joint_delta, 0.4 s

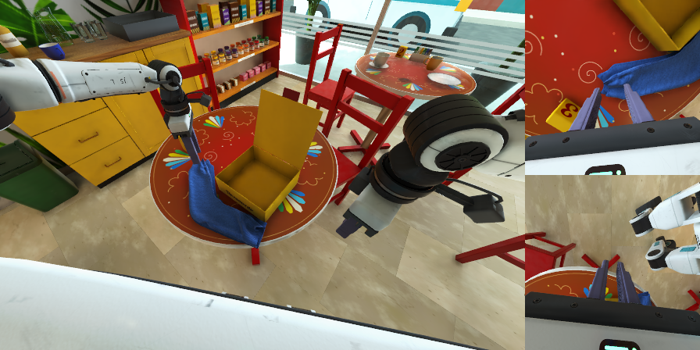R joints 86 45 -81 132 92 -95 34, 322 -146 880, 1 2 -100, -80 61 0, 17. L joints 99 43 -114 73 -75 77 -42, 542 317 810, -5 -3 -100, -93 -37 6, 48. Torso joints 291. Base. Head 9 52. Camera 144 12 1253, 61 10 -78, 16 -99 0

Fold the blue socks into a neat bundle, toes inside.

R500509498495507491487500 L501501500504497498502503 E499500
